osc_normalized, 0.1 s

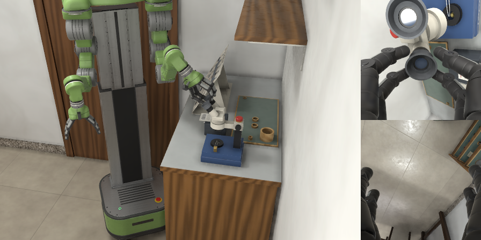R 373 -269 125, 0 0 -100, 0 100 0, 126, tips 18 -74 147, 18 74 147, -18 74 147, -18 -74 147. L 519 307 288, 32 55 -77, -59 -52 -62, 31, tips 18 24 146, 18 -23 146, -18 -23 146, -18 23 146. Base. Camera 1943 -256 1155, -81 24 -54, 29 96 -1

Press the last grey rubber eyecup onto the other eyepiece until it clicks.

[0.000, 0.000, 0.000, 0.000, 0.000, 0.000, -1.00, 0.000, 0.000, 0.000, 0.000, 0.000, 0.000, 0.000, 0.000, 0.000, 0.000, 0.000, 0.000, 0.000, 0.000, 0.000, 0.000, 0.000, 0.000, 0.43, 0.000, 0.000, 0.000, 0.000, 0.000, 0.000, 0.000, 0.000, 0.000, 0.000, -0.011, 0.001, 0.000, 0.000, 0.000]
